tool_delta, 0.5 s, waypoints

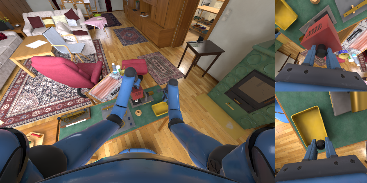R 257 746 478, -7 100 -2, -23 0 97, 26. L -13 600 518, 14 94 31, -92 1 40, 35. Base. Camera 868, 0 79 61, 100 0 0

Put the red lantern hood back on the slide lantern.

R500500500500500500474 L513501542499500500491 B500500500
